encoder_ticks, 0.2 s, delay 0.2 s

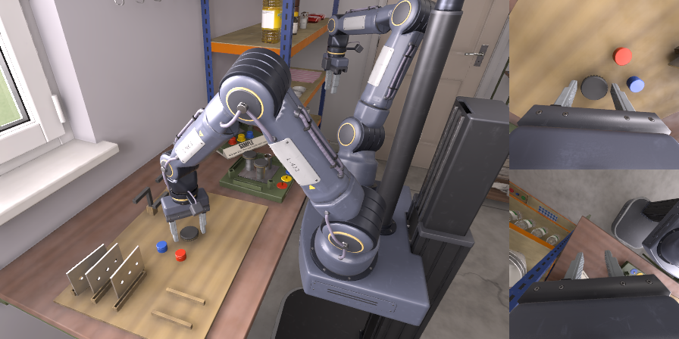R joints 46 -17 -5 101 -14 80 -85, 191 -484 1114, 0 0 -100, -58 82 0, 40. L joints -8 35 -6 104 -24 45 -25, 459 194 889, 0 0 -100, 72 70 0, 64. Torso joints 514. Base. Camera 112 713 1482, 26 -80 -54, -95 -31 2
2570,1860,1992,3200,1888,2956,1076,40,1959,2446,1982,3232,1770,2557,1765,64,514,0,0,2048

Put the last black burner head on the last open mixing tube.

2570,1860,1992,3200,1888,2956,1076,40,1959,2445,1983,3231,1771,2560,1764,38,514,0,0,2048
